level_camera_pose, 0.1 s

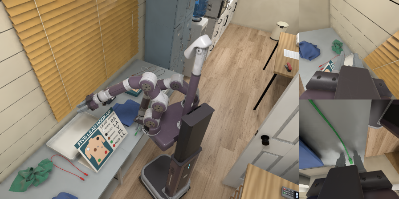R -41 1452 1084, -17 94 -31, 89 1 -46, 28. L -405 951 859, -87 45 -21, -29 -12 95, 28. Base. Camera 2253, 3 70 71, 100 -4 0
R490863521483594469589501454028 L399738465413545479471488595028 B500500500

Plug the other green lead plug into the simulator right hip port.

hold
